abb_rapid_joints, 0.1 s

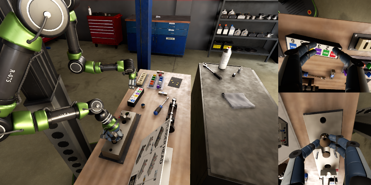R joints -26 -49 123 -40 -56 -107, 195 -230 907, 0 0 -100, -87 50 0, 20, tips 0 -19 145, 12 18 147, -12 17 146. L joints -9 -13 103 -38 -77 -107, 407 238 903, 0 0 -100, 50 87 0, 41, tips 0 30 146, 12 -29 147, -12 -29 147. Torso joints 794. Base. Camera 238 -724 1599, 17 77 -62, 97 -24 -2
T_ROB_R: MoveAbsJ [-25.8,-48.9,122.8,-39.9,-56.1,-106.6], vmax, fine, tool0;
T_ROB_R: g_MoveTo 20.3;
T_ROB_R: Set_thumb [0.0,-19.5,144.8];
T_ROB_R: Set_index [11.5,18.4,146.5];
T_ROB_R: Set_middle [-11.5,17.4,145.8];
T_ROB_L: MoveAbsJ [-8.6,-13.1,103.4,-37.9,-76.7,-106.8], vmax, fine, tool0;
T_ROB_L: g_MoveTo 41.4;
T_ROB_L: Set_thumb [0.0,29.5,145.8];
T_ROB_L: Set_index [11.5,-29.0,146.8];
T_ROB_L: Set_middle [-11.5,-29.0,146.8];
Set_torso [794.2];
Set_base [0.0,0.0,0.0];

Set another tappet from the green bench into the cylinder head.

T_ROB_R: MoveAbsJ [-26.2,-47.7,122.0,-39.5,-57.7,-107.0], vmax, fine, tool0;
T_ROB_R: g_MoveTo 5.6;
T_ROB_R: Set_thumb [0.0,-5.2,139.6];
T_ROB_R: Set_index [11.5,3.8,140.8];
T_ROB_R: Set_middle [-11.5,5.7,141.1];
T_ROB_L: g_MoveTo 41.7;
T_ROB_L: Set_thumb [0.0,29.8,145.9];
T_ROB_L: Set_index [11.5,-29.3,146.9];
T_ROB_L: Set_middle [-11.5,-29.3,146.9];
